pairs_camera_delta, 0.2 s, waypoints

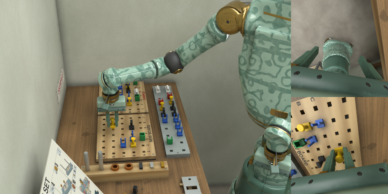R -136 109 1536, 1 86 52, -100 5 -7, 21. L 401 284 1216, 0 85 52, -85 -27 45, 110. Base. Camera 1774, 0 -85 -52

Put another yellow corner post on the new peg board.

R: position x=+0 y=+19 z=+11 rotation rx=+0.2 ry=-0.5 rz=+0.3 grip=-21 | L: position x=+0 y=-1 z=+0 | base forward=+0 left=+0 turn_left=+0.1
